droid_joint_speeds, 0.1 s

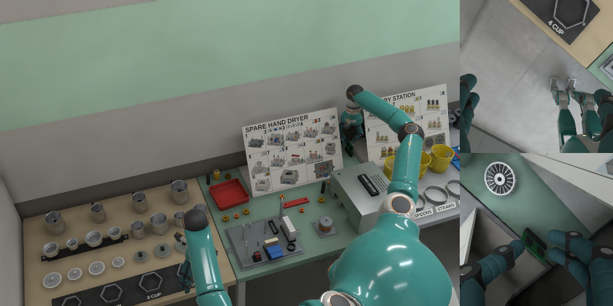R joints 125 104 -105 64 108 -95 -28, 430 -636 966, -6 4 -100, 98 20 -5, 25, tips 0 -22 146, 12 20 146, -12 21 147. L joints 124 86 -70 94 -70 110 -50, 485 328 1085, 0 0 -100, 0 -100 0, 126, tips 0 75 145, 12 -74 147, -12 -74 147. Torso joints 395. Base. Camera -95 947 2346, 44 -59 -68, -81 -59 -1

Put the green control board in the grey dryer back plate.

[-0.16, -0.22, 0.00, -0.24, -0.03, -0.05, -0.75, 0.80, 0.000, 0.000, 0.000, 0.000, 0.000, 0.000, 0.000, 0.000, 0.000, 0.00, 0.01, 0.00, 0.01, 0.00, 0.00, 0.00, 0.00, 0.000, 0.000, 0.000, 0.000, 0.000, 0.000, 0.000, 0.000, 0.000, 0.000, 0.000, 0.000, 0.00]
